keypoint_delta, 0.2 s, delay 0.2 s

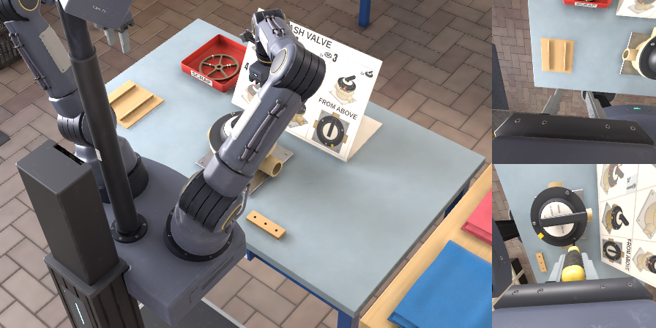R -1 1287 1444, 0 100 0, 68 0 73, 29. L -408 1233 1617, 0 100 0, 76 0 -65, 46. Base. Camera 1540, -4 73 68, 100 5 0

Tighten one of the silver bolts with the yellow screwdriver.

R497503500514500538487499460 L500500500 B500500500
